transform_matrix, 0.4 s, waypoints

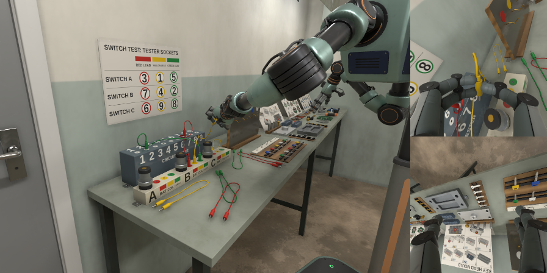R 428 -293 223, 42 -15 -89, -6 98 -19, 126, tips 0 -75 146, 12 74 147, -12 74 147. L 513 378 199, 86 -29 -41, -50 -57 -65, 4, tips 0 11 129, 12 -11 130, -12 -10 130. Base. Camera -305 993 420, 79 -54 -28, -56 -83 1
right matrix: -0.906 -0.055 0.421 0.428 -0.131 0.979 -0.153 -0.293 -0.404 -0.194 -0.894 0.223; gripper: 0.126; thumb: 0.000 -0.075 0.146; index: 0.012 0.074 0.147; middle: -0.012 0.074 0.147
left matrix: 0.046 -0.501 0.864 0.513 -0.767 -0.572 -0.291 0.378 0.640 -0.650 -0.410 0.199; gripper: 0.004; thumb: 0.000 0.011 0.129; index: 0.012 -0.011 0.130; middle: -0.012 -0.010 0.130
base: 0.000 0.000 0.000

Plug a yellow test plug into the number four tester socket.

right matrix: -0.906 -0.055 0.420 0.428 -0.131 0.980 -0.153 -0.292 -0.403 -0.194 -0.894 0.223
left matrix: -0.031 -0.179 0.983 0.524 -0.489 -0.856 -0.171 0.466 0.872 -0.486 -0.061 0.226; gripper: 0.000; thumb: 0.000 -0.002 0.120; index: 0.012 0.001 0.123; middle: -0.012 0.002 0.124
